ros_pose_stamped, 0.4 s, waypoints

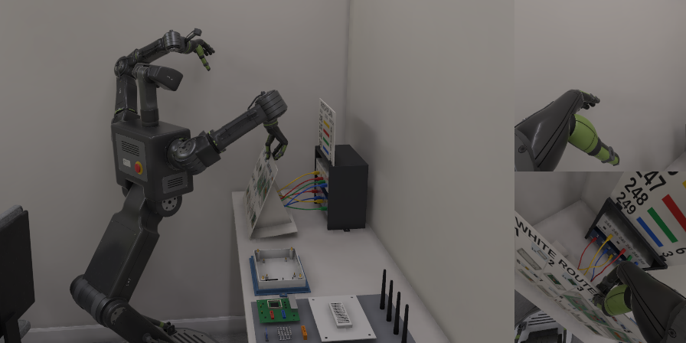R 486 -146 270, -33 19 -93, 80 -46 -38, 0, tips 15 37 124, 21 50 125, 5 48 124, -12 47 121, -28 48 109. L 436 166 646, 65 -10 -75, -65 -59 -48, 96, tips 15 12 123, 21 -106 124, 4 -107 126, -13 -107 122, -28 -104 102. Base. Camera -969 -1633 905, 64 70 -32, 73 -68 -2
right_pose: {position: {x: 0.4863, y: -0.1455, z: 0.2696}, orientation: {x: -0.850, y: -0.491, z: 0.098, w: 0.166}}
right_gripper: {position: 0.0000}
right_thumb: {thumb_x: 0.0146, thumb_y: 0.0370, thumb_z: 0.1241}
right_index: {index_x: 0.0211, index_y: 0.0498, index_z: 0.1255}
right_middle: {middle_x: 0.0050, middle_y: 0.0484, middle_z: 0.1242}
right_ring: {ring_x: -0.0119, ring_y: 0.0470, ring_z: 0.1209}
right_little: {little_x: -0.0277, little_y: 0.0479, little_z: 0.1086}
left_pose: {position: {x: 0.4357, y: 0.1659, z: 0.6457}, orientation: {x: -0.826, y: 0.440, z: -0.334, w: 0.114}}
left_gripper: {position: 0.0960}
left_thumb: {thumb_x: 0.0150, thumb_y: 0.0122, thumb_z: 0.1229}
left_index: {index_x: 0.0209, index_y: -0.1059, index_z: 0.1241}
left_middle: {middle_x: 0.0042, middle_y: -0.1065, middle_z: 0.1256}
left_ring: {ring_x: -0.0127, ring_y: -0.1073, ring_z: 0.1216}
left_little: {little_x: -0.0281, little_y: -0.1041, little_z: 0.1024}
base: {forward: 0.0000, left: 0.0000, turn_left: 0.000}

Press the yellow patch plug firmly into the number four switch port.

right_pose: {position: {x: 0.5187, y: -0.1621, z: 0.2646}, orientation: {x: -0.847, y: -0.496, z: 0.098, w: 0.165}}
right_thumb: {thumb_x: 0.0124, thumb_y: 0.0631, thumb_z: 0.1122}
right_index: {index_x: 0.0186, index_y: 0.0319, index_z: 0.1169}
right_middle: {middle_x: 0.0050, middle_y: 0.0406, middle_z: 0.1195}
right_ring: {ring_x: -0.0115, ring_y: 0.0459, ring_z: 0.1204}
right_little: {little_x: -0.0281, little_y: 0.0480, little_z: 0.1087}
left_pose: {position: {x: 0.4354, y: 0.1663, z: 0.6458}, orientation: {x: -0.827, y: 0.439, z: -0.333, w: 0.113}}
left_thumb: {thumb_x: 0.0151, thumb_y: 0.0122, thumb_z: 0.1229}
left_index: {index_x: 0.0209, index_y: -0.1054, index_z: 0.1239}
left_middle: {middle_x: 0.0041, middle_y: -0.1064, middle_z: 0.1256}
left_ring: {ring_x: -0.0127, ring_y: -0.1072, ring_z: 0.1217}
left_little: {little_x: -0.0281, little_y: -0.1041, little_z: 0.1025}
base: {forward: -0.0002, left: -0.0001, turn_left: 0.000}
